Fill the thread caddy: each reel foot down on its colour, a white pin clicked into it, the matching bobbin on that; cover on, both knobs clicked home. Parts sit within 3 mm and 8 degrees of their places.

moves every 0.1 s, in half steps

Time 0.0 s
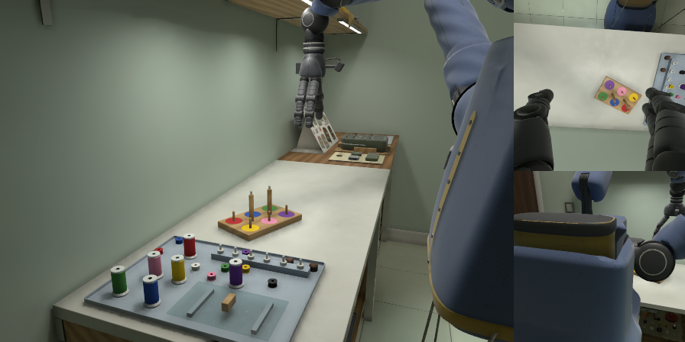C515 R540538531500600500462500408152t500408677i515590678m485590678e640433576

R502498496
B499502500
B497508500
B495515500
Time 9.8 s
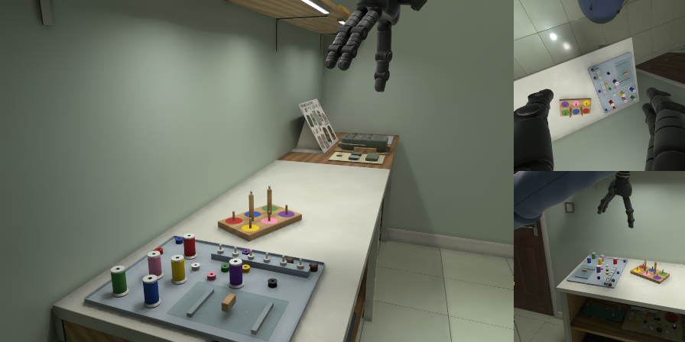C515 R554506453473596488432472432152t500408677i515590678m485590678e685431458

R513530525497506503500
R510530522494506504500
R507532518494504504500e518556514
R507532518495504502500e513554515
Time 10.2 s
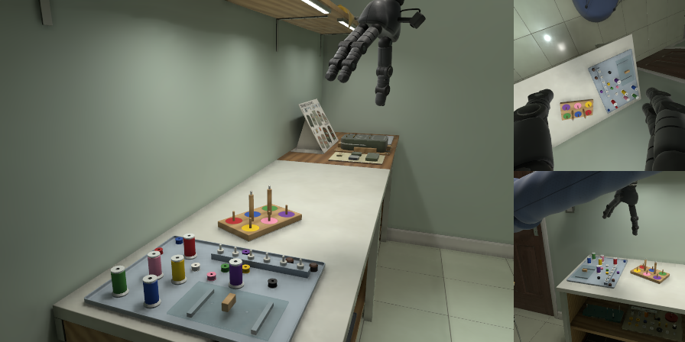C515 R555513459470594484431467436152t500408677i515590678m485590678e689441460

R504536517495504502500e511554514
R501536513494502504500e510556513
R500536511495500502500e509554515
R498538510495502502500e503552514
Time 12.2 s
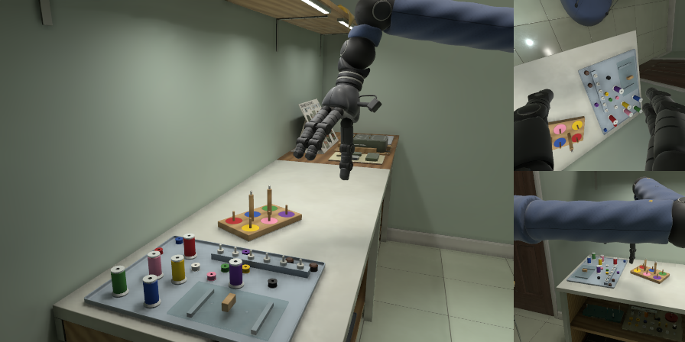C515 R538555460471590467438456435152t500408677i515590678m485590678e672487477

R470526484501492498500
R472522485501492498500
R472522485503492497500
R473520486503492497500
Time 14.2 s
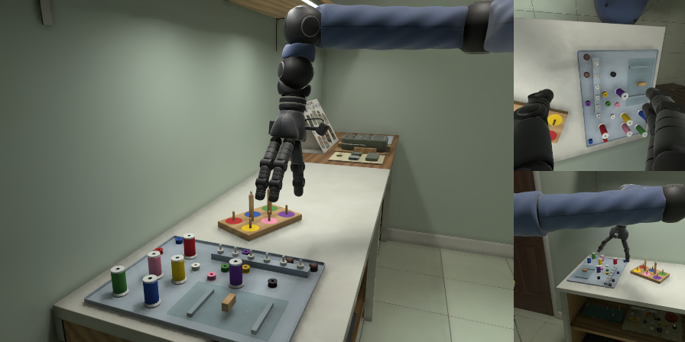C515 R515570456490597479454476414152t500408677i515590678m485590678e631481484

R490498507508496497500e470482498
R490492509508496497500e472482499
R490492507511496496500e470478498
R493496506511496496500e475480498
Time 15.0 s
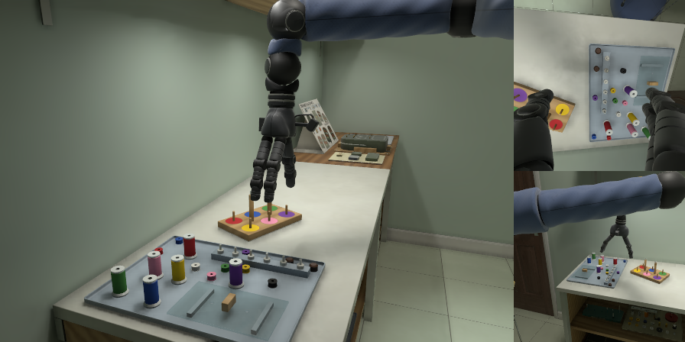C515 R511568460495599488458487410152t500408677i515590678m485590678e621472483

R498490510508496497500e484484497
R496488509507498499500e488482497
R496490509505498498500e486482496
R499490508505498498500e486486496
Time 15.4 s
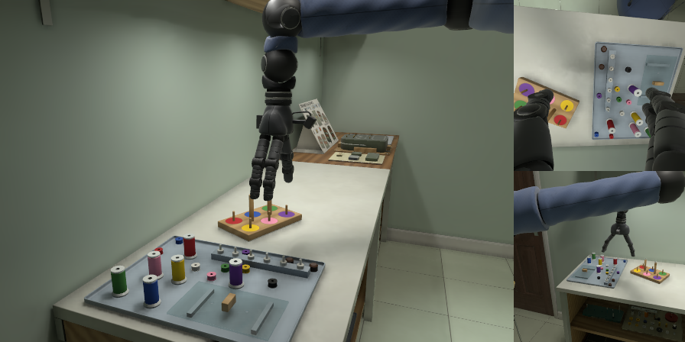C515 R510567463497600493460492409152t500408677i515590678m485590678e619467482

R499490508505498498500e488486497
R501492507507498499500e488488497
R499490506505498498500e490490498
R499490506505498498500e488490497
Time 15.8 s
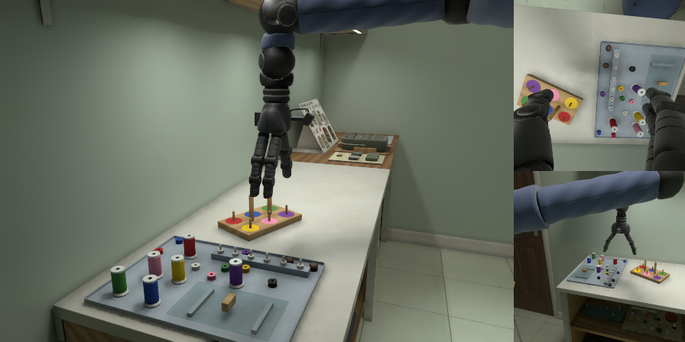C515 R510566466499600497462496408152t500408677i515590678m485590678e617464482

R500492504e495492498
R500492504504500500500e496494498
R501492503e492498499
R501494503503500499500e492496499
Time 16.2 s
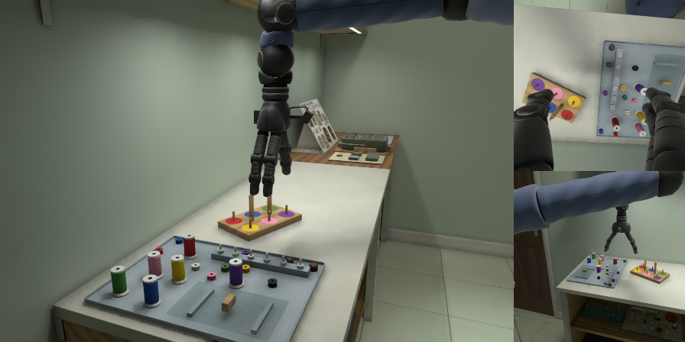C515 R510565467499600499462499408152t500408677i515590678m485590678e616462481

hold
R500494500503498499500
R501494498
hold
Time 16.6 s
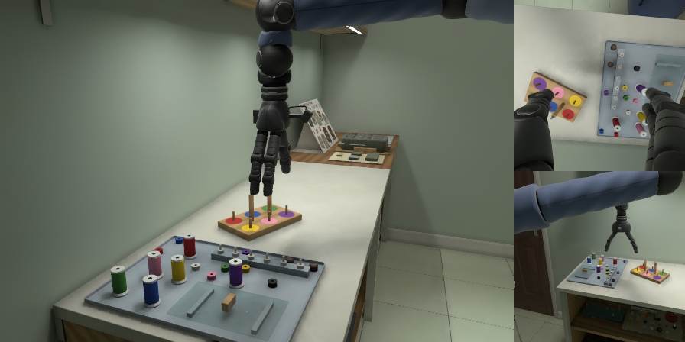C515 R510564468500600500463500407152t500408677i515590678m485590678e615461481

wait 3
R502494495
hold
R502494495
hold
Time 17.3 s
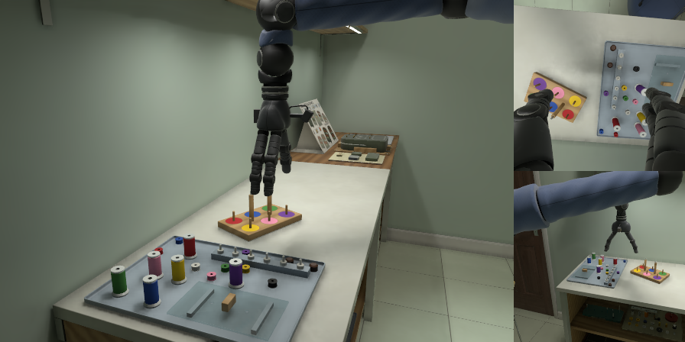C515 R510564467500600500463500407152t500408677i515590678m485590678e615461481

hold
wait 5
R497496497t500501500i500499500m500499500
R488500497t500509500i500491500m500491500e486488496
R475504498t500512500i500488500m500488500e473476492
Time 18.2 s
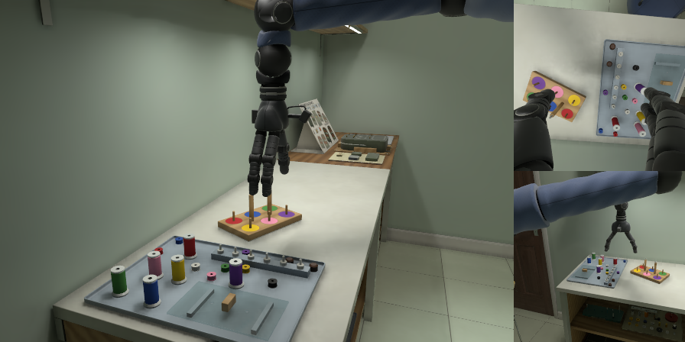C515 R508565467500600500463500407149t500413677i515585679m485585679e614460481

R458508497t500511500i500489500m500489500e456476490
R441514496500498500500t500509499i500490499m500490499
R423522497t500507500i500489500m500489500
R409526497t500506500i500489500m500489500
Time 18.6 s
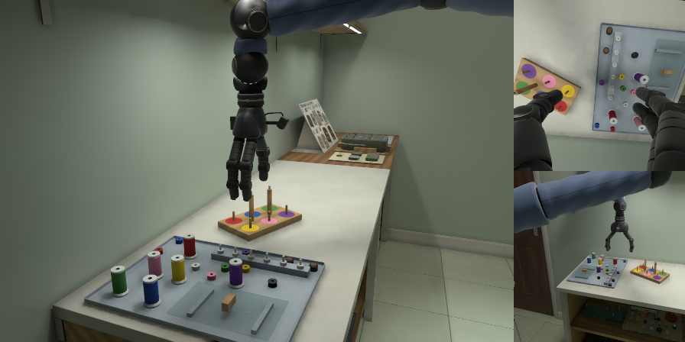C515 R497568467501600500463500407125t500424677i515572678m485572678e601456478

R401530496501498503500t500506500i500488500m500488500e401502476
R398530494t500507500i500489500m500489500
R398532494501498503500t500507500i500489500m500489500
R401536496501498503500t500508500i500488500m500488500
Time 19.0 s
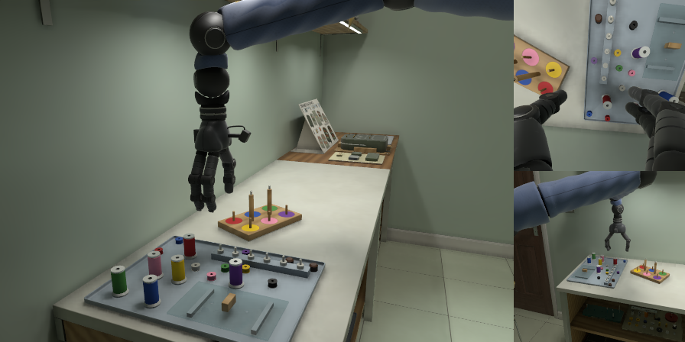C515 R473576467501600499465500406102t500433677i515557678m485557678e579457472

R412536496501498503500t500508500i500488500m500488500
R427534496501498503500t500509500i500488500m500488500
R449532497501498503500t500509500i500488500m500488500
R469528497t500510500i500488500m500488500
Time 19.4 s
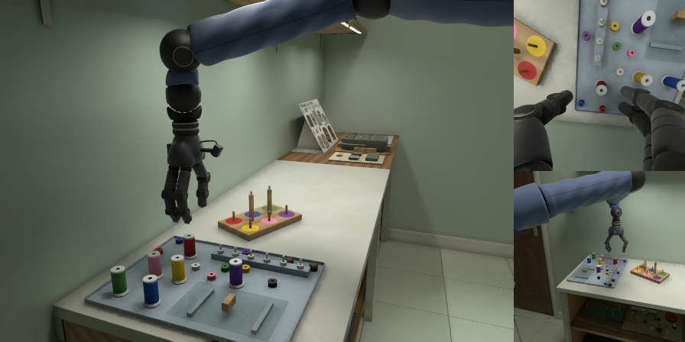C515 R459584467501600499466499406077t500444677i515543678m485543678e563462466

R486522496t500509500i500488500m500488500
R497516497t500511500i500488500m500488500
R501508498t500511500i500489500m500489500
R501502498t500512500i500494500m500494500
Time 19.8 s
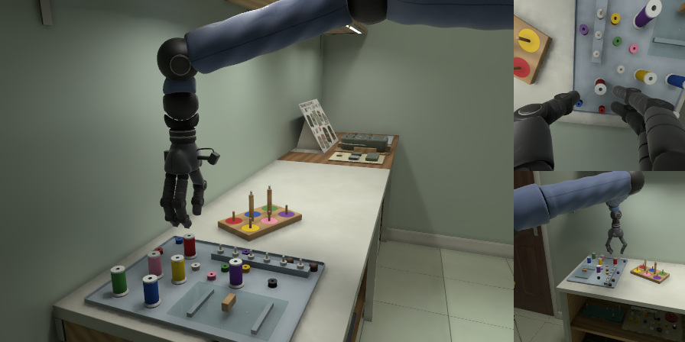C515 R458587467500600499466499406054t500455677i515531678m485531678e561465466

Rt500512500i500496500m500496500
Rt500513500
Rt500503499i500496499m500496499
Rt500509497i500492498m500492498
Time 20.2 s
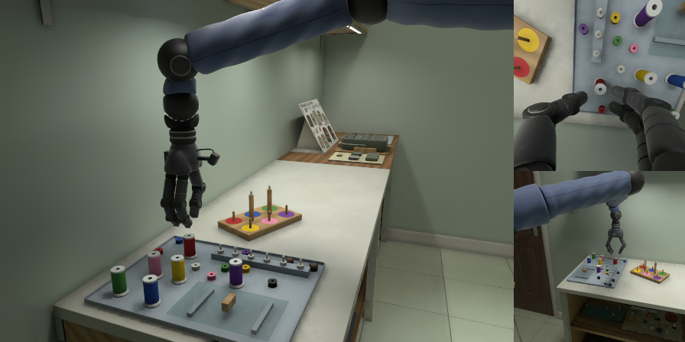C515 R458588467500600499466499406036t500468677i515526678m485526678e561465466

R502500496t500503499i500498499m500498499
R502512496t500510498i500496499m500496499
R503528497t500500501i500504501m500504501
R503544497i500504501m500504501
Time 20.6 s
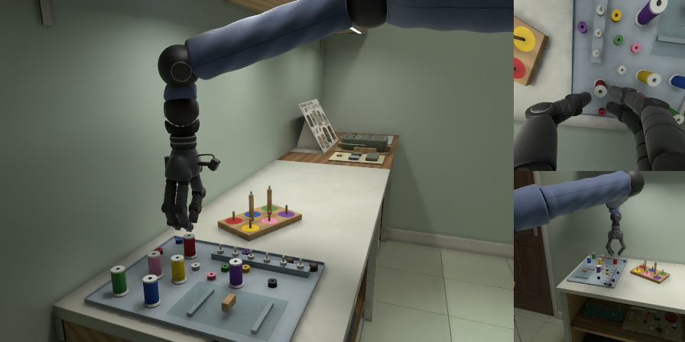C515 R458592467500600499466499406027t500474675i515524677m485524677e561467466

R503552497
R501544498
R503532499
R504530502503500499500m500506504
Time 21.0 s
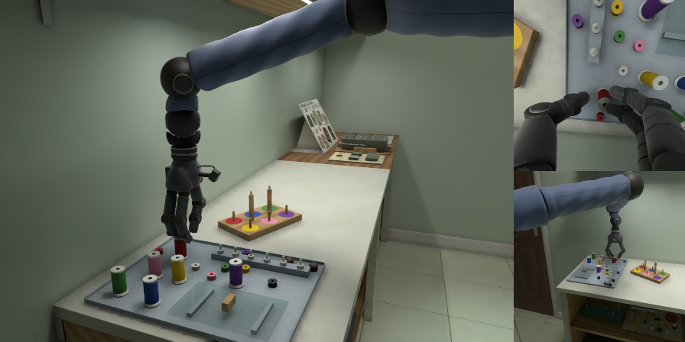C515 R457597466498600499466498406030t500472676i515527678m485521673e560471466

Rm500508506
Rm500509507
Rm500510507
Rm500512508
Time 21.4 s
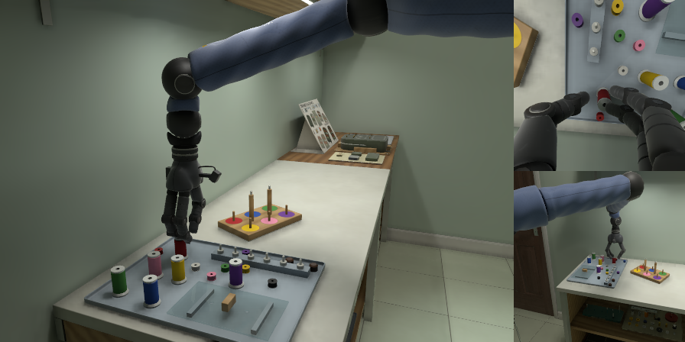C515 R457597466498600498467498406030t500472676i515527678m485521673e560472466

R505516502m500513509
R505504502m500514509
R505492502m500515509
R503480499m500515508
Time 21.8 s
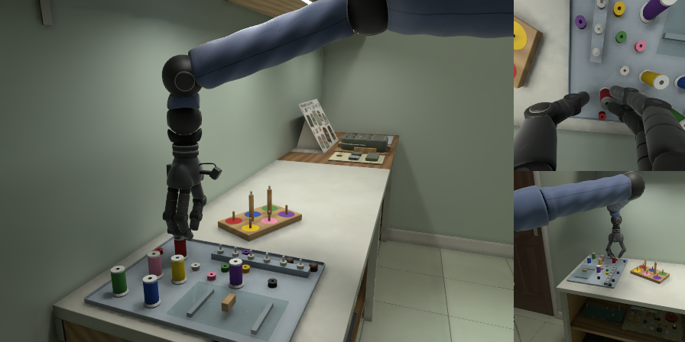C515 R458596467498600499466498406033t500472676i515527678m485527679e561471467

R501474494m500514506
R495470491
R489462491m500496497
R482456490m500491495
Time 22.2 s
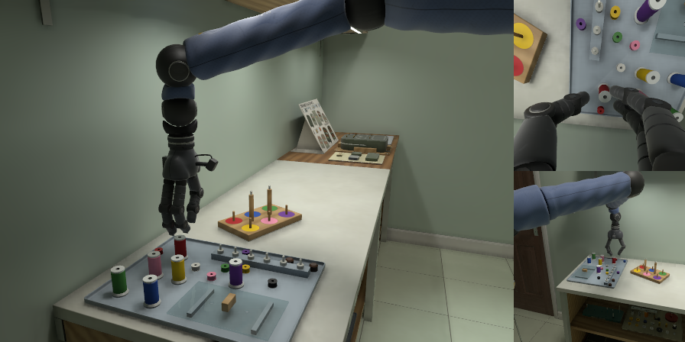C515 R456590466499600500466500406037t500472676i515527678m485535682e560468466

R482464492m500490495e473482482
R484474493e474492484
R490492493e481502489
R497506497
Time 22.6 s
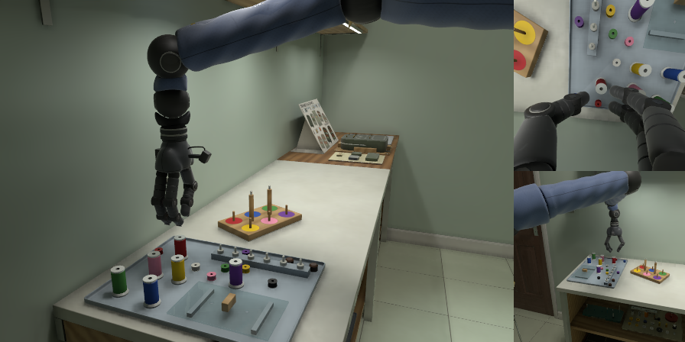C515 R453586465500600500466500406033t500472676i515527678m485527678e557465463

R501510498
hold
hold
R502496496
hold
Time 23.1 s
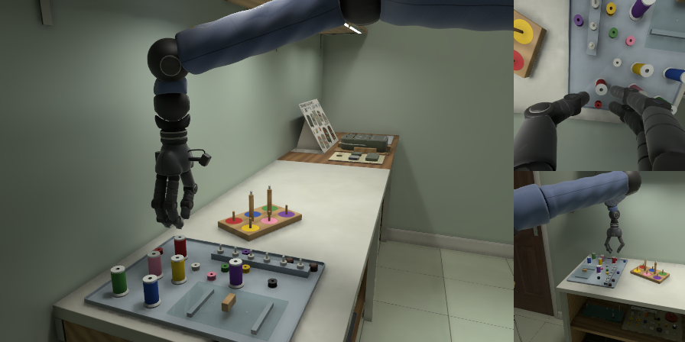C515 R453588465500600500466500406033t500472676i515527678m485527678e557466463

hold
R502514496
R502530496
R500546496
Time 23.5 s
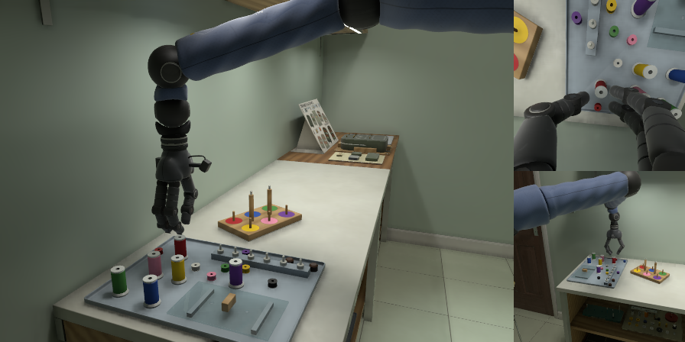C515 R453591465500600500466500406033t500472676i515527678m485527678e556468463

R500548496
R502544495
R502528496
R502512496
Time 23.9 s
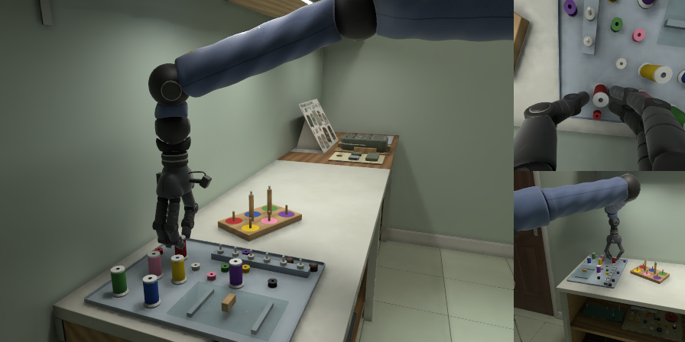C515 R453600465500600500466500406033t500472676i515527678m485527678e555473463

hold
hold
hold
Rt500503500i500496500m500495500
Rt500504500i500495500
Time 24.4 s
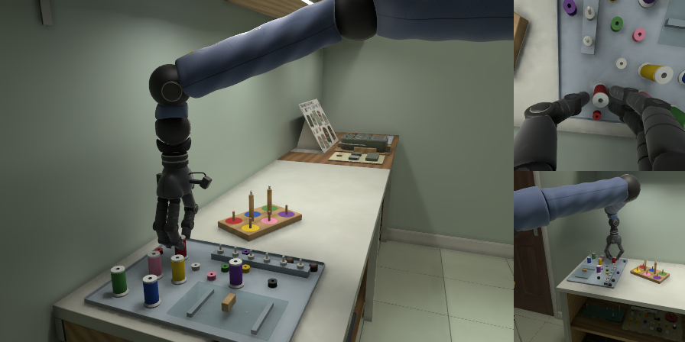C515 R453601465500600500466500406030t500473676i515525678m485525678e555474463

Rm500495500
Rt500504501i500495500m500495500
Rt500504501i500495500m500495500
Rt500504500i500495500m500495500
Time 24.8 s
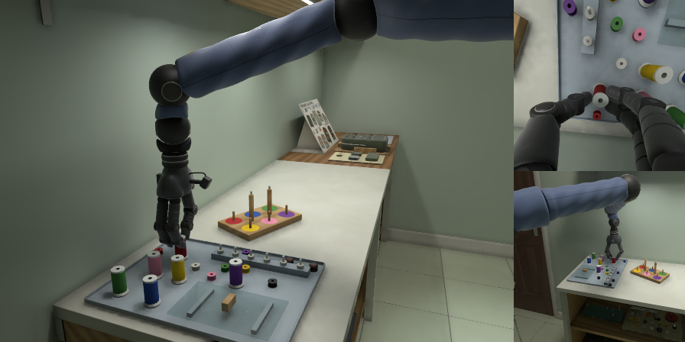C515 R453601465500600500466500406021t500477677i515520678m485520678e555474463

Rt500501500i500495500m500494500
Rt500505498i500497499m500497499
Rt500510496i500495497m500494497
Rt500514494i500493496m500492496
Rt500513496i500492497
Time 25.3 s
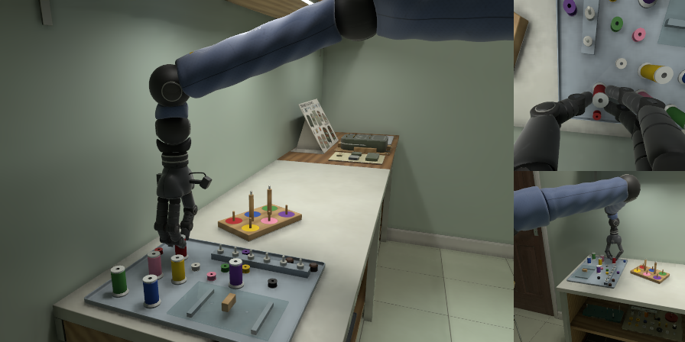C515 R453601465500600500466500406017t500479676i515519678m485519678e555474463

Rm500491497
hold
Rt500511496i500491497
hold
R501494498
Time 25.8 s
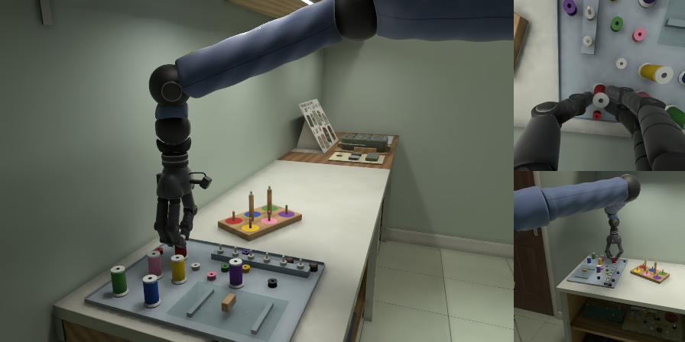C515 R453601465500600500466500406017t500479676i515519678m485519678e555474463

R501484498
R503472499
R508464506
R515462520e509484504
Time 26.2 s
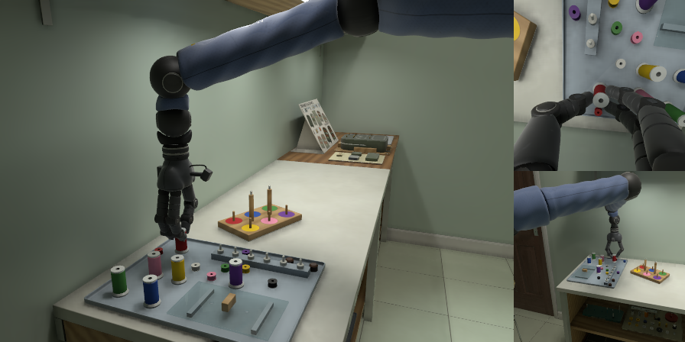C515 R453597465500600500466500406017t500479676i515519678m485519678e556471464

R528462541500498500500e520480509
R538460558
R549462572
R556460586501498498500
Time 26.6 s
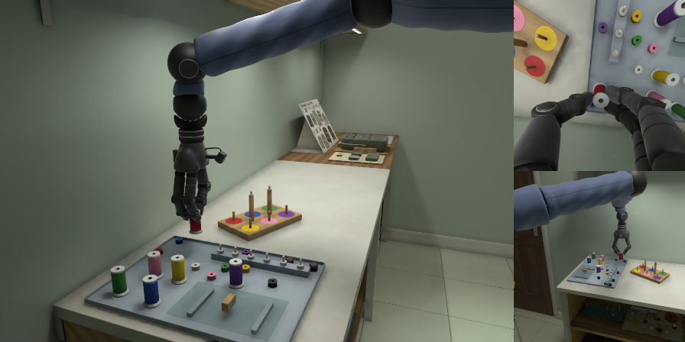C515 R462588479499600500467500405017t500479676i515519678m485519678e565467468

R559464589
R560468592500498500500e540492518
R561472590500498500500e541490516
R559478589
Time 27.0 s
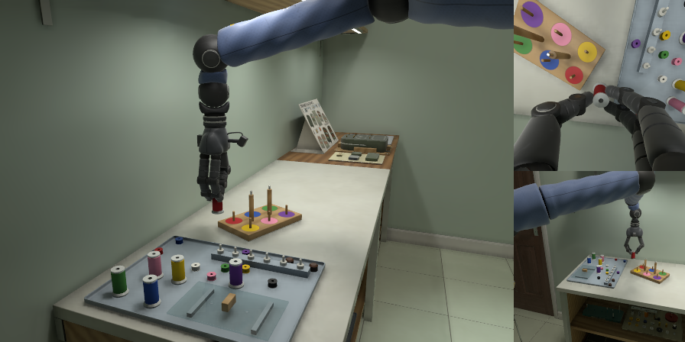C515 R474583499499600499469499405017t500479676i515519678m485519678e575464472

R551486577501498498500
R543496562501498498500
R529504543
R519510526
